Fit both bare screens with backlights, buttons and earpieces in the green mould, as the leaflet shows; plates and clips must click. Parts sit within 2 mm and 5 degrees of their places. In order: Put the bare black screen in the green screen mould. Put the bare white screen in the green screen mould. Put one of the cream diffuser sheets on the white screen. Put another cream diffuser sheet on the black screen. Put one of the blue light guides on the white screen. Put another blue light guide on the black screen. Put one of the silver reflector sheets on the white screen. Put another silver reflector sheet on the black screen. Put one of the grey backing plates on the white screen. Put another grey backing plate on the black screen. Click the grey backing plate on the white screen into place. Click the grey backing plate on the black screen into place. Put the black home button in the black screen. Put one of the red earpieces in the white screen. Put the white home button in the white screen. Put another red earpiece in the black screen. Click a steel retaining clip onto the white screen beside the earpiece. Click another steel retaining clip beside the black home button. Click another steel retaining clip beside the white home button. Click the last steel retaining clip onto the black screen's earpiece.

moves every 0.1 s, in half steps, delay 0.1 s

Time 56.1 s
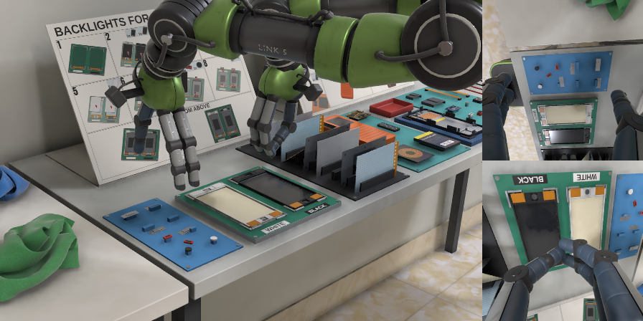C524 R521622540481597482429474434000t500495645i512504646m488505646e604544530 L480612500500600500444500583126t500575645i512426647m488426647e567550448

R508474506499504501500
R513452518498506504500t500495500i500504500m500505500
R534446545497508506500t500484501i500516501m500515501
R552458574497508506500t500479501i500517500m500521500
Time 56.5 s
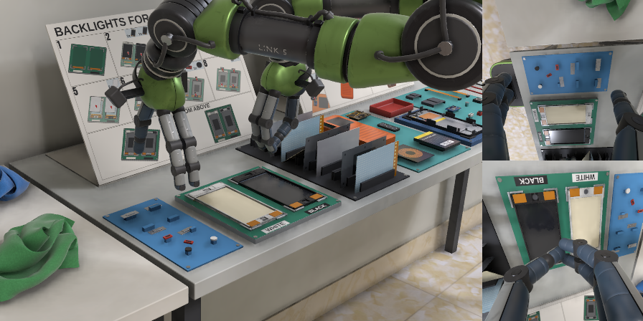C524 R522617541479596482428473436000t500492645i512506646m488507646e607546531 L480612500500600500444500583126t500575645i512426647m488426647e567550448

R571476598496508504500t500482500i500519500m500518500
R575488608497508503500
R578496611497506503500t500495500
R576500609500506503500
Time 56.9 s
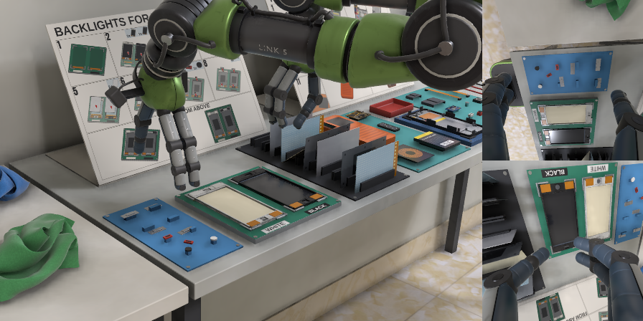C524 R533613557476595481426469440037t500472645i512526646m488526646e617548534 L480612500500600500444500583126t500575645i512426647m488426647e567550448

R576500609500506503500m500501500
R578502608500506503500
R576508609500506503500
R572524602499504501500
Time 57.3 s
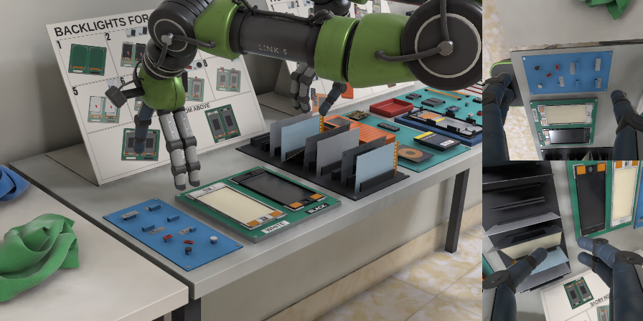C524 R546613576474594480425467443040t500471645i512528646m488528646e624549536 L480612500500600500444500583126t500575645i512426647m488426647e567550448

R555552580499504501500
R535580552
R516586523
R505572506
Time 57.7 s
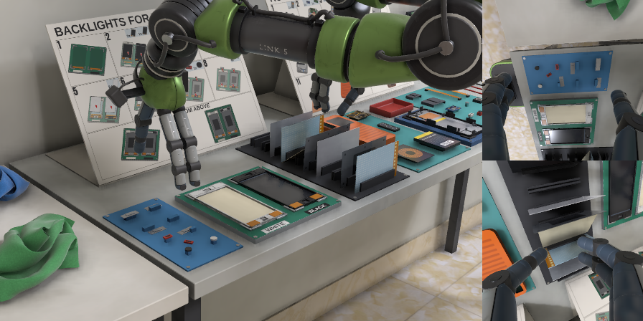C524 R555623589472594479424465445040t500471645i512528646m488528646e623549539 L480612500500600500444500583126t500575645i512426647m488426647e567550448

R500542497
hold
hold
hold
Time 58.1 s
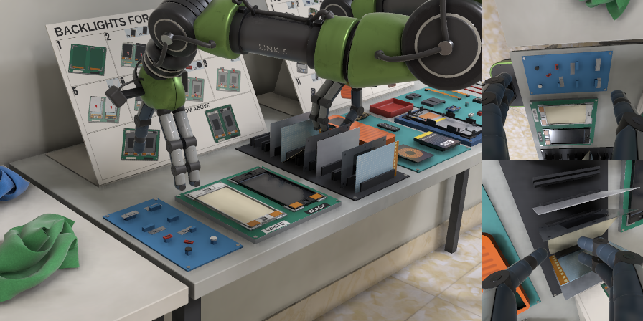C524 R555630589473594480424466445040t500471645i512528646m488528646e623549540 L480612500500600500444500583126t500575645i512426647m488426647e567550448

R501508499
R500516497
R497518494
R493512493
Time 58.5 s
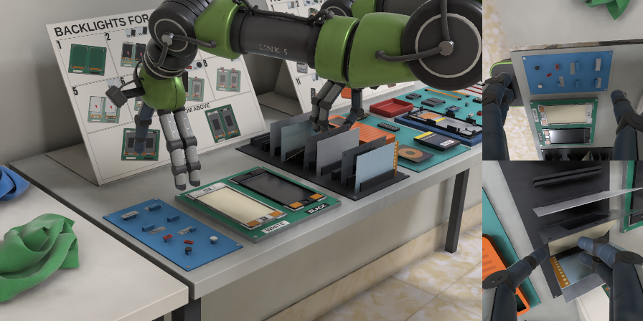C524 R555632589473594480424466445040t500471645i512528646m488528646e622549540 L480612500500600500444500583126t500575645i512426647m488426647e567550448

R489506488
R485500484
R485498481
R484498480
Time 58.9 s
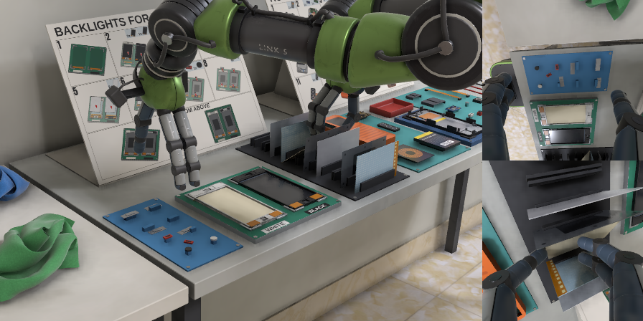C524 R552633587473594480424466445040t500471645i512528646m488528646e621548540 L480612500500600500444500583126t500575645i512426647m488426647e567550448

R482500481
R482500481
R481498482
R482498484
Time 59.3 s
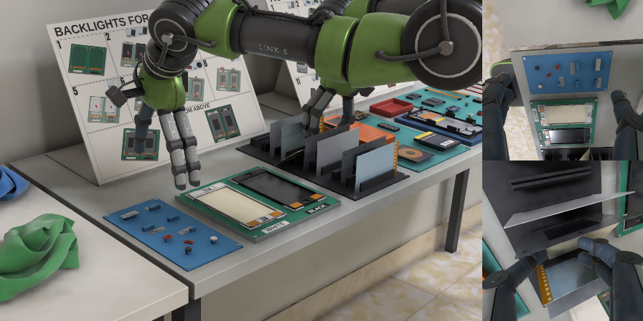C524 R549633584473594480424466445040t500471645i512528646m488528646e620548540 L480612500500600500444500583126t500575645i512426647m488426647e567550448

R489498488501500501500
hold
hold
R501498499
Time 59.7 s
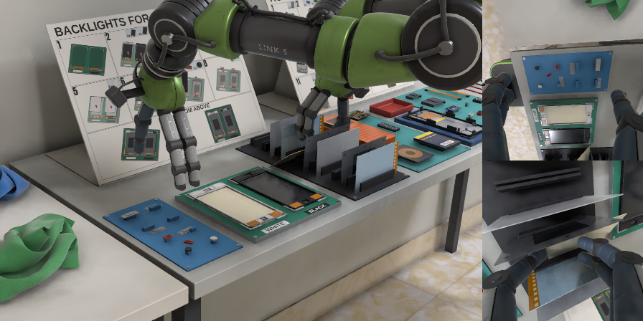C524 R547633582472594480424466445040t500471645i512528646m488528646e619548539 L480612500500600500444500583126t500575645i512426647m488426647e567550448

hold
hold
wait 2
R503494503
R504484504t500504500i500496500m500496500
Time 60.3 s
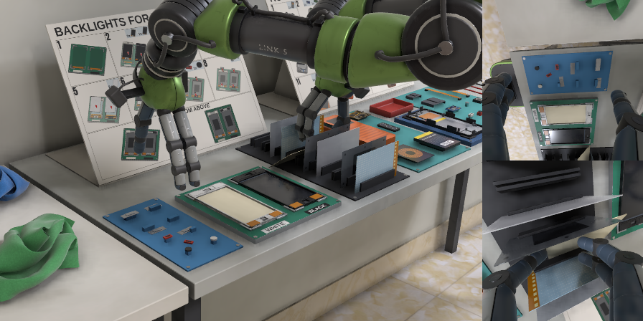C524 R547633582472594480424466445040t500471645i512528646m488528646e619548539 L480612500500600500444500583126t500575645i512426647m488426647e567550448

R504460504t500512500i500488500m500488500
R503438500t500512500
R500418494504494496500t500501500i500499500m500499500
R496412487510486493500t500505498i500496499m500496499
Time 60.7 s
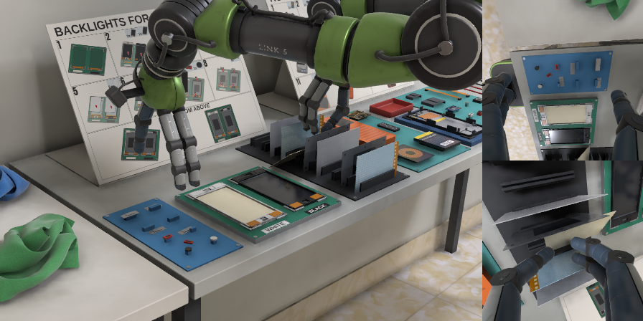C524 R548624583473594481424467444020t500481646i512518647m488518647e621549538 L480612500500600500444500583126t500575645i512426647m488426647e567550448

R491430481519476491500t500501500i500499500m500499500
R487456477525470488500t500506499i500495499m500496499
R487480474527466486500t500508497i500494498m500494498
R487492474527466486500t500510497i500492498m500492498
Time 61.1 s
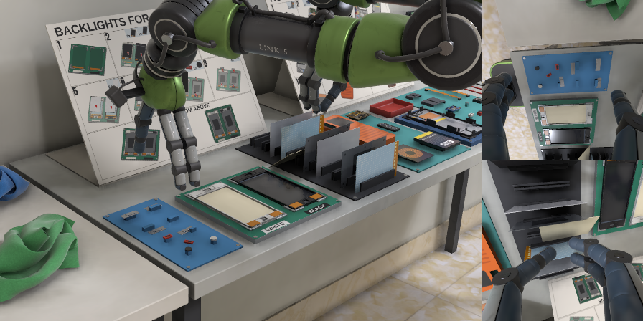C524 R546615580481598490432480429012t500486644i512515646m488515645e622549535 L480612500500600500444500583126t500575645i512426647m488426647e567550448

R487498474527466486500t500498501i500502501m500502501
R487502474527464486500t500499501i500500501m500501501
R487502474529464487500t500495503i500503502m500503502
R488502473529464487500t500501500i500498500m500498500
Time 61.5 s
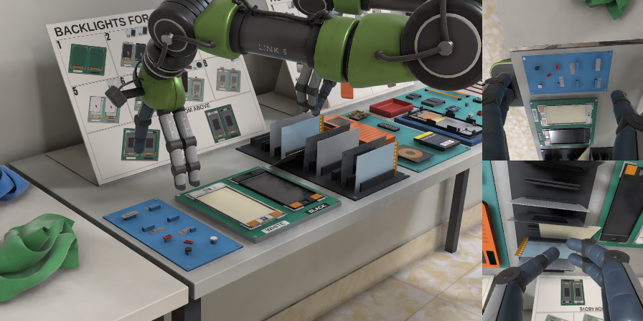C524 R543615576491600503448498415010t500487644i512514646m488514646e621549533 L480612500500600500444500583126t500575645i512426647m488426647e567550448

R488502473529466487500t500506498i500495498m500495498
R488502473529466487500t500499500i500501500m500500501
R488502473529466487500t500496502i500502501m500502501
R488502473529464487500
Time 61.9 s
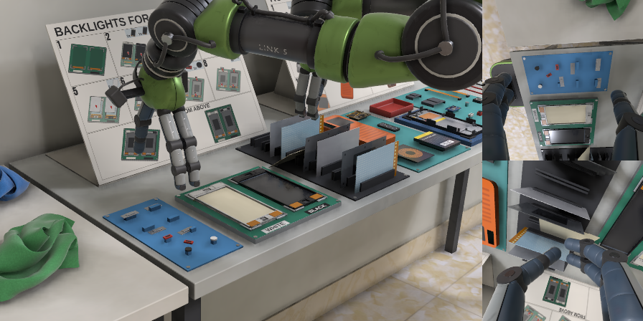C524 R541615572497598519467517407009t500487645i512513646m488513646e621549530 L480612500500600500444500583126t500575645i512426647m488426647e567550448

R488504473527464486500t500498501m500501500
R488506473526464487500
R490506474526464487500
R490508474527464488500
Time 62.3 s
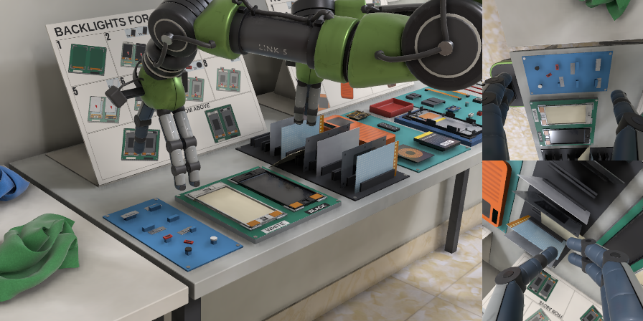C524 R539616568499594534489534406012t500485646i512514647m488514647e621549528 L480612500500600500444500583126t500575645i512426647m488426647e567550448

R491510476529466487500
R491512476529466487500
R493514474529466487500
R493518474529464487500
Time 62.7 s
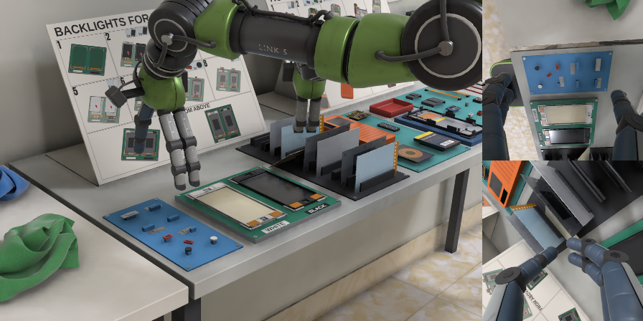C524 R537618564498587549511549414012t500485646i512514647m488514647e621549526 L480612500500600500444500583126t500575645i512426647m488426647e567550448

R494522476529464487500
R494526476527464486500
R497528476526464487500
R497532476526464487500
